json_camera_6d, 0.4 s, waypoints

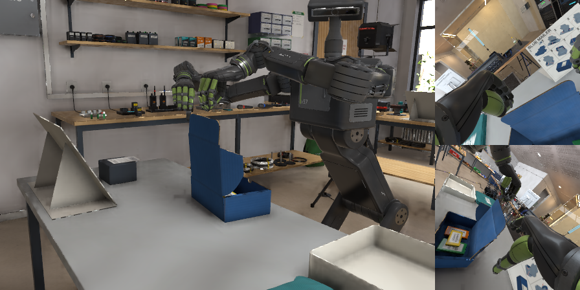R -100 -111 1247, 1 98 -22, 8 -22 -97, 96, tips 15 -10 124, 21 103 125, 4 103 126, -13 103 122, -27 99 105. L -34 -109 1040, -32 95 5, 84 26 48, 0, tips 15 -38 122, 21 -49 123, 4 -47 123, -12 -51 122, -28 -53 109. Base. Camera 1202, 1 -98 -20
{"right": {"position": [-0.100, -0.111, 1.247], "rotation": [0.996, 0.005, 0.084, 0.084, -0.217, -0.973], "gripper": 0.096, "thumb": [0.015, -0.010, 0.124], "index": [0.021, 0.103, 0.125], "middle": [0.004, 0.103, 0.126], "ring": [-0.013, 0.103, 0.122], "little": [-0.027, 0.099, 0.105]}, "left": {"position": [-0.034, -0.109, 1.040], "rotation": [-0.443, -0.193, 0.875, 0.837, 0.259, 0.481], "gripper": 0.000, "thumb": [0.015, -0.038, 0.122], "index": [0.021, -0.049, 0.123], "middle": [0.004, -0.047, 0.123], "ring": [-0.012, -0.051, 0.122], "little": [-0.028, -0.053, 0.109]}, "base": [0.000, 0.000, 0.000]}

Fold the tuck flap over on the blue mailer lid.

{"right": {"position": [-0.100, -0.110, 1.247], "rotation": [0.996, 0.005, 0.084, 0.084, -0.217, -0.973], "gripper": 0.096, "thumb": [0.015, -0.010, 0.124], "index": [0.021, 0.103, 0.125], "middle": [0.004, 0.104, 0.125], "ring": [-0.013, 0.103, 0.122], "little": [-0.028, 0.102, 0.103]}, "left": {"position": [-0.026, -0.104, 1.046], "rotation": [-0.440, -0.192, 0.877, 0.839, 0.261, 0.478], "gripper": 0.000, "thumb": [0.015, -0.040, 0.124], "index": [0.021, -0.050, 0.125], "middle": [0.004, -0.050, 0.126], "ring": [-0.012, -0.051, 0.122], "little": [-0.028, -0.054, 0.109]}, "base": [0.000, 0.000, 0.000]}
